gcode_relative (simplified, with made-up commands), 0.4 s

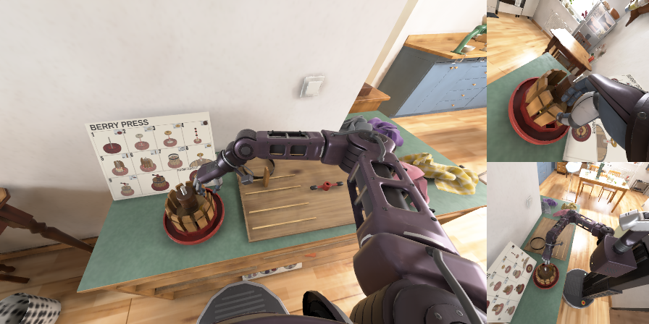R 419 37 953, 0 14 -99, 1 99 14, 21, tips 13 22 104, 20 56 105, 5 56 105, -8 33 55, -18 33 50. Base. Camera 129 -16 1383, 67 -13 -74, -19 -98 0

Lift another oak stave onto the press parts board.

G91 G1 X-0.2 Y1.6 Z-2.0 A0.0 B0.2 C-0.4 S21.3
